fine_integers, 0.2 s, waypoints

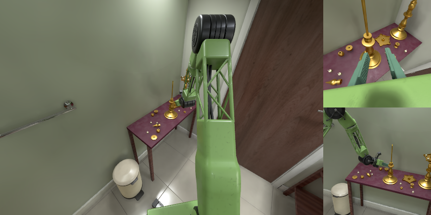R 897 -105 934, 86 2 -52, 18 -95 27, 42. Base. Head -9 35. Camera 27 181 1504, 81 -12 -58, -15 -99 0
89735,-10514,93402,25792,4371,14597,4163,0,0,0,-1497,6191

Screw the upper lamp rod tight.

87661,-11779,98370,26074,6473,10619,4163,-4,-4,0,-1479,6198
